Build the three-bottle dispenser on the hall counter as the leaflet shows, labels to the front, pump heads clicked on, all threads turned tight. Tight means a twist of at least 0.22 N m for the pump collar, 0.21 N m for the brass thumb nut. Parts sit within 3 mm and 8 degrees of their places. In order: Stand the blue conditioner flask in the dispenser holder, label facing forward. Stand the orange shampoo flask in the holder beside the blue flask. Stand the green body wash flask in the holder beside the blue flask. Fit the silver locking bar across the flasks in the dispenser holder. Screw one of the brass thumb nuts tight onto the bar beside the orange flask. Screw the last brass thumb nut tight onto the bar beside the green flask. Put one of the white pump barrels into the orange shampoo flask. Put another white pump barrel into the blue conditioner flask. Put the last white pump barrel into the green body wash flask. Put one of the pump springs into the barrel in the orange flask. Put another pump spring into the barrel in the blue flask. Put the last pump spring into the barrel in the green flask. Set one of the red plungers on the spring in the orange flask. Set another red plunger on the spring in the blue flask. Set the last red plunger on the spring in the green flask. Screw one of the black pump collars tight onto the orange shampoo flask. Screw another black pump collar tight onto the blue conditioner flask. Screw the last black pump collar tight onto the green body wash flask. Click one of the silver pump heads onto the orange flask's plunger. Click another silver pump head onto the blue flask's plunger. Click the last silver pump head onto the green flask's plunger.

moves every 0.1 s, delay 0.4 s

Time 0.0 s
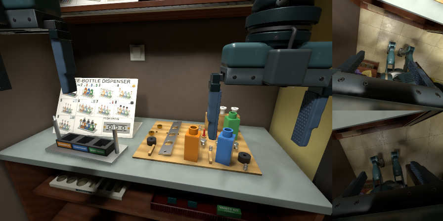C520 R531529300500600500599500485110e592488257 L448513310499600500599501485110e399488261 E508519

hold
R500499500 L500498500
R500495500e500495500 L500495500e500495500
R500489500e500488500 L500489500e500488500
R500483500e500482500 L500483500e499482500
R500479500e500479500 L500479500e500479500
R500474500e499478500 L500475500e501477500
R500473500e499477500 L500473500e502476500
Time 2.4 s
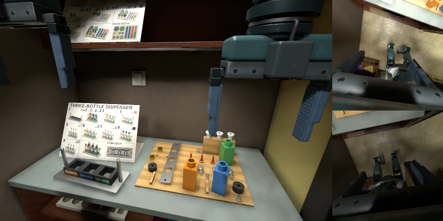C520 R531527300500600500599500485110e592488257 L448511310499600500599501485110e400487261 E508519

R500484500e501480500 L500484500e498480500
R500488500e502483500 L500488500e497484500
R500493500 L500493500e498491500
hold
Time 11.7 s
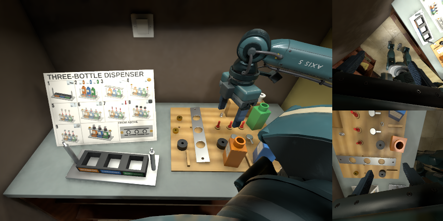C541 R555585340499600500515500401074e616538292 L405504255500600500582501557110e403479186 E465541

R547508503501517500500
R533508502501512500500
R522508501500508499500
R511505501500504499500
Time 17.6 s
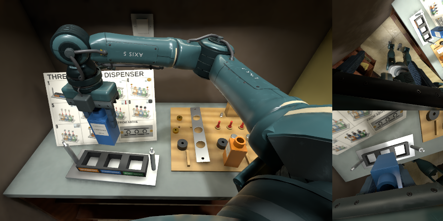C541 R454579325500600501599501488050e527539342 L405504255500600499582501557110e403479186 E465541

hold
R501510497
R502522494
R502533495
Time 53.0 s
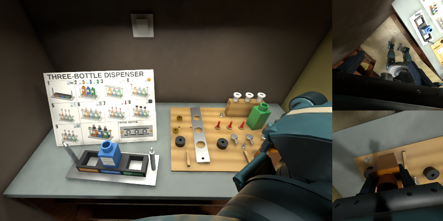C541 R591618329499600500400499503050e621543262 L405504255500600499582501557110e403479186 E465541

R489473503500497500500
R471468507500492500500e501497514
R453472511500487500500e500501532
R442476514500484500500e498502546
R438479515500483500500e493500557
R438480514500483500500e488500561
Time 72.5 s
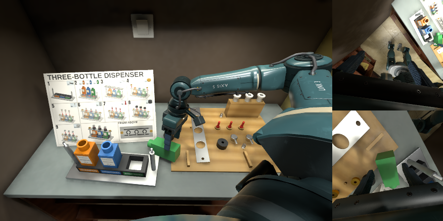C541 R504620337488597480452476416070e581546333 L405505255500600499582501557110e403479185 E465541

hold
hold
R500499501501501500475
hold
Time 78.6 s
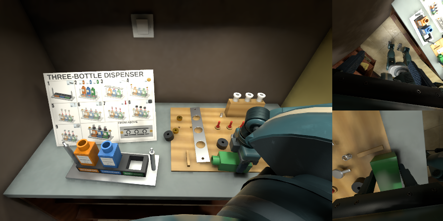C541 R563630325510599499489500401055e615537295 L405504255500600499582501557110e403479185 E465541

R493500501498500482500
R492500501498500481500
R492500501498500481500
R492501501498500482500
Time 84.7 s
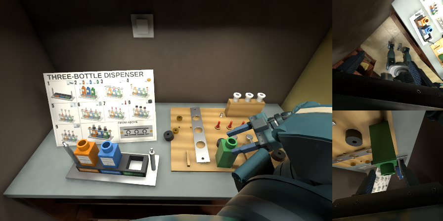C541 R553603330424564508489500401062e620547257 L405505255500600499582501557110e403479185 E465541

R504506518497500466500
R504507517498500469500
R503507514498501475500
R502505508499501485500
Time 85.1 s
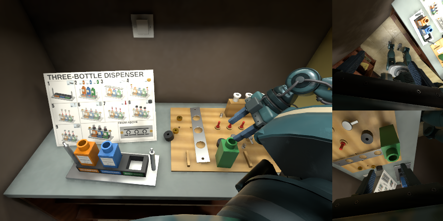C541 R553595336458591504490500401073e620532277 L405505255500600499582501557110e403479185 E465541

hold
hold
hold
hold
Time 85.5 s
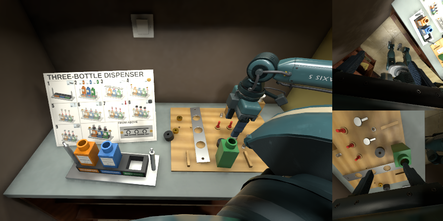C541 R554598342497600500490500401074e615533296 L405505255500600499582501557110e403479185 E465541

hold
hold
R500500499e500507500
Re501511499
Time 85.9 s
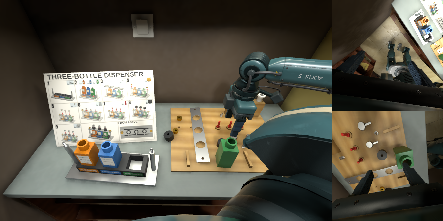C541 R555598342499600500489500401074e615533296 L405505255500600500582501557110e403479185 E465541

Re501514500
R500501500
Re501510501
hold
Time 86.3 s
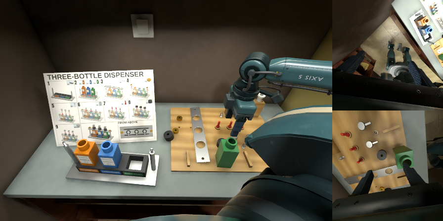C541 R555598342499600500489500401074e615535296 L405504255500600499582501557110e403479186 E465541

hold
Re499503501
hold
hold
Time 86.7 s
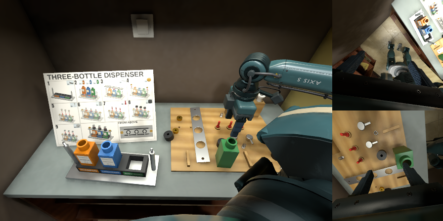C541 R555598342499600500490500401074e615539296 L405504255500600499582501557110e403479186 E465541

R498490491
R497484482
R496496471500499500500e506503485 Le500499500
R496516468e505502484
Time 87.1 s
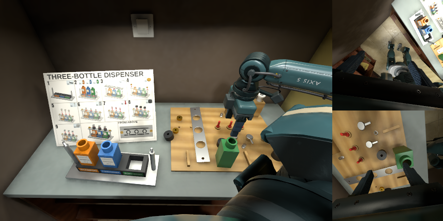C541 R555598342499600500490500401074e615539296 L405504255500600499582501557110e403479186 E465541

R497531477e503499492
R499536489e501497500
R500537497e499497506
R500534500e498498509
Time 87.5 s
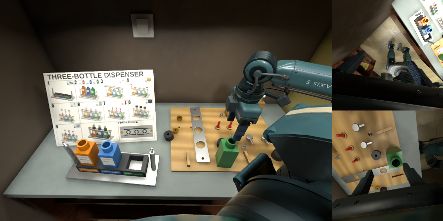C541 R553596334499600501491500400074e616540292 L405504255500600499582501557110e403479186 E465541

R500529500e497500510
R500521500
R500512500
R500504500
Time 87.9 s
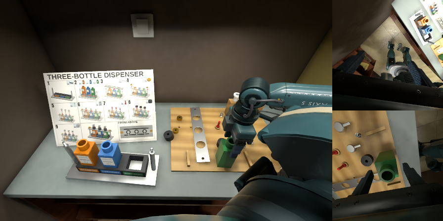C541 R553613329499600500490500400074e616539292 L405504255500600500582501557110e403479185 E465541

hold
R500500500500500500471
hold
hold
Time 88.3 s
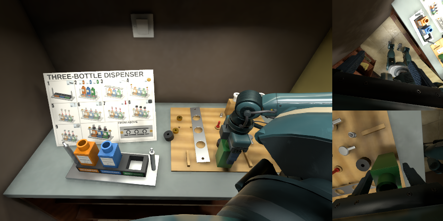C541 R553619329499600500490500400074e616539294 L405504255500600500582501557110e403479185 E465541

hold
hold
hold
hold
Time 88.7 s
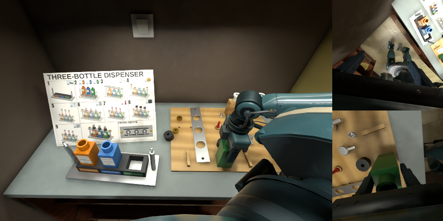C541 R553619329499600500490500400053e616539294 L405504255500600500582501557110e403479185 E465541

hold
R494487503500493500500
R487474508500485500500
R477468514500473500500
R471470517500465500500
R467474517500461500500
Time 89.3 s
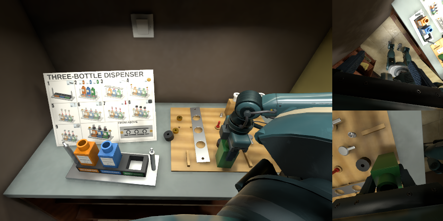C541 R552617330499600500493500400050e616539294 L405504255500600499582501557110e403479185 E465541

R466476514500460500500
R465479506500460500500
R464479500501460500500
R463480495501460500500
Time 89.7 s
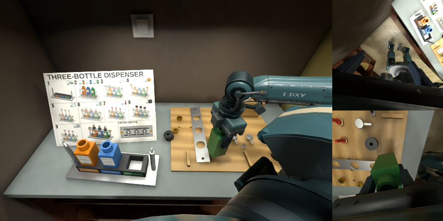C541 R541605336499600500538500408050e610540305 L405504255500600499582501557110e403479185 E465541

R463480493500460500500e472494529 Le500500499
R463479491500459500500
R463479491500459500500
R463482490500460500500
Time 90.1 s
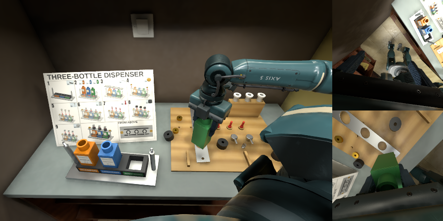C541 R526596336499600501582501443050e600540319 L405504255499600499582501557110e403479185 E465541

R463482490500460500500
R463484490500461500500
R463486490500460500500
R462488490500460500500e459489516
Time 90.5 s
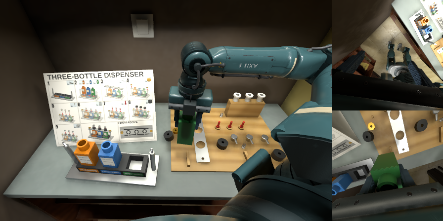C541 R513588333499600500600501492050e591537327 L405505255499600500582501557110e403479185 E465541

R463491490500460500500
R463493490500460500500
R463495489500460500500
R463498489500460500500
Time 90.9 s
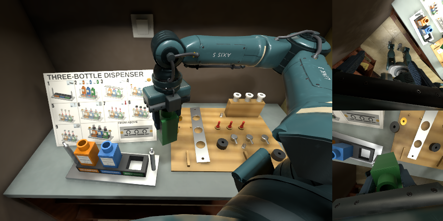C541 R495581328499600500584500554050e570533338 L405504255499600499582501557110e403479185 E465541

R465500490500462500500
R472504492500469500500
R481507495500479500500
R491506498500489501500
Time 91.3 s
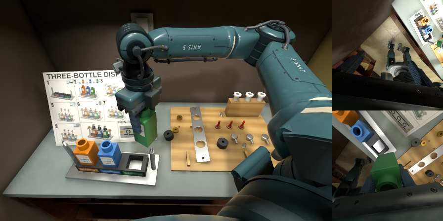C541 R480578324500600500542500591050e553531342 L405504255499600499582501557110e403479186 E465541

R497503499
hold
hold
hold
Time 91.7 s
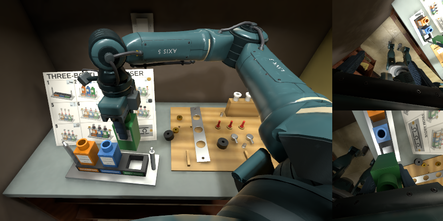C541 R471580321500600500509500600050e544532343 L405504255500600499582501557110e403479186 E465541

R501510501
R501522502500500499500e501507501
R501534502e500512501
R500539501
R501539500
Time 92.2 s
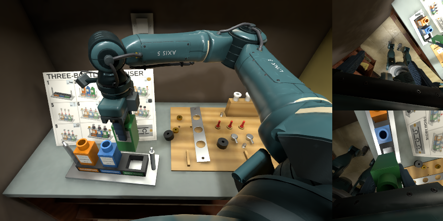C541 R471581321499600500509500600050e544533343 L405504255500600499582501557110e403479186 E465541

R501532500
R501525500
R500518500
R500510500
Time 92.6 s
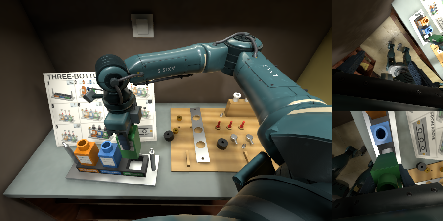C541 R472594322500600500509500600050e544538344 L405504255500600500582501557110e403479185 E465541

hold
hold
hold
hold
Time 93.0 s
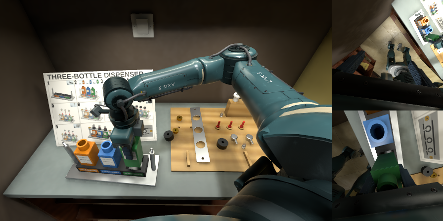C541 R472605322500600500509500600050e544544343 L405504255500600500582501557110e403479185 E465541

R499501500
R499503501
R499504502
R500504501
R500503500
R500503500
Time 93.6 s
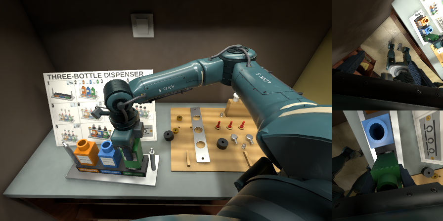C541 R472606322500600500509500600050e544544343 L405504255500600499582501557110e403479185 E465541

R500504500
R500505500
R500506500
R500506500
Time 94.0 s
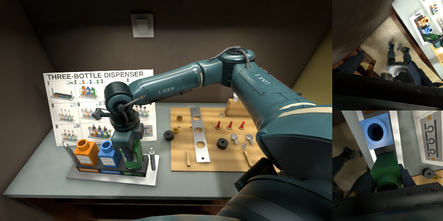C541 R471608322500600500509500600050e544545343 L405504255500600499582501557110e403479185 E465541

R500506500
R500506500
R500506500
R500505500
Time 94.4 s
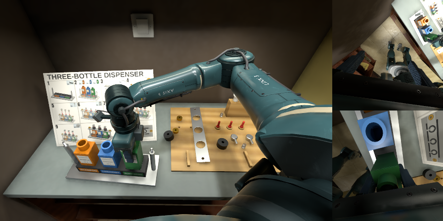C541 R471611322500600500509500600050e544546343 L405504255500600499582501557110e403479185 E465541

R500505500
R500506500
R500506500
R500506500
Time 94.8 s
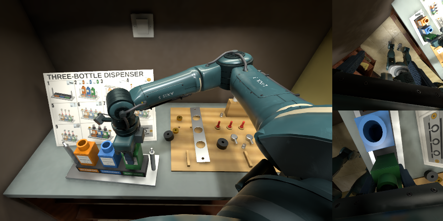C541 R471613322500600500509500600050e544547343 L405504255500600499582501557110e403479185 E465541

R500506500
R500506500
R500505500
R500505500
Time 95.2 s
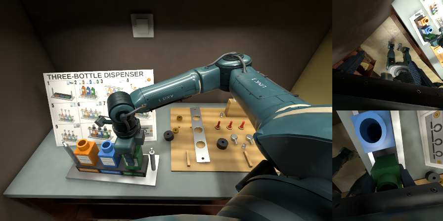C541 R471615322500600500509500600050e543548343 L405504255500600499582501557110e403479185 E465541

R500500500
hold
hold
hold
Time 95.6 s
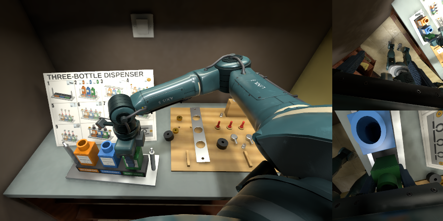C541 R471617322500600500509500600050e543549343 L405504255499600500582501557110e403479186 E465541

hold
hold
R500500500500500500514
hold
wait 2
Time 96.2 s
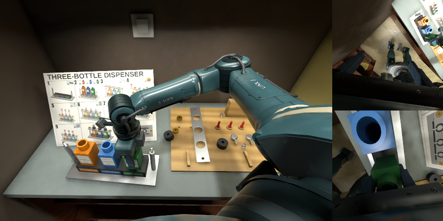C541 R471617322500600500509500600050e543549343 L405504255500600499582501557110e403479185 E465541

hold
hold
R500485500
R500468500
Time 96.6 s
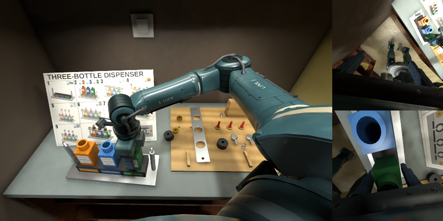C541 R471617322500600500509500600064e543549343 L405504255500600499582501557110e403479185 E465541

R501450501500501500500
R506443504500504500500
R521451515500514500500
R537471526500525500504
R549492534500534500500
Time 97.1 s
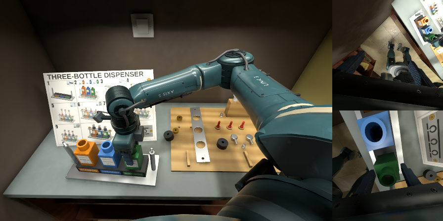C541 R472605322500600500510500600064e544544343 L405504255500600499582501557110e403479185 E465541

R554507537500537500500
R555517538500538500500e557505482
R553522537500537500500e549503480
R552524536500536499500
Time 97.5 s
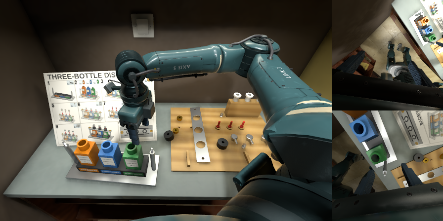C541 R485591332499600500540500592068e560538342 L405504255500600500582501557110e403479185 E465541

R552525536500535499500
R551526536500534500500
R550526534500534500500
R545524531500531500500
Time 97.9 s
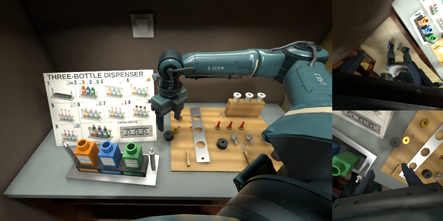C541 R507600347499600500581501558068e582540333 L405504255500600500582501557110e403479185 E465541

R537520525501525500500
R527517518501518500500
R518513512500512499500
R508507506
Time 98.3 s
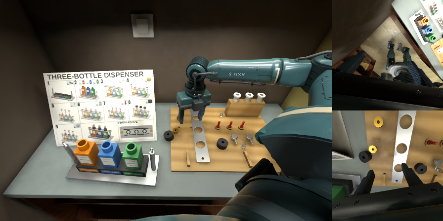C541 R527610361499600500599501514068e593542326 L405504255500600500582501557110e403479185 E465541

hold
R499500500501500500500
hold
R500500500
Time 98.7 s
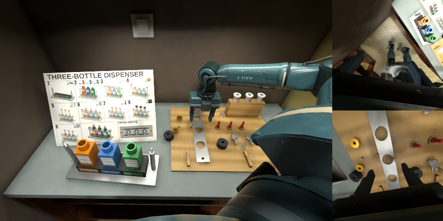C541 R535616367500600500600500495068e595543324 L405504255500600500582501557110e403479185 E465541

hold
hold
R499512492
R499525484
